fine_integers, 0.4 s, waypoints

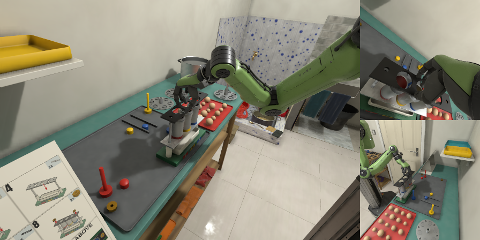R 448 -378 218, -4 -18 -98, 74 -67 9, 25, tips 11 27 123, 24 78 127, 5 55 119, -10 42 56. Base. Camera 514 233 545, -7 -84 -55, -100 3 7
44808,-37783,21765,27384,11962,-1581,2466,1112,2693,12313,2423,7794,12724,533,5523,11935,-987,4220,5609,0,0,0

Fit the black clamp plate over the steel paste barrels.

44835,-37848,20890,27411,11974,-1516,953,1963,6307,10700,2033,4416,11700,534,5537,11944,-985,4223,5601,-1,0,1
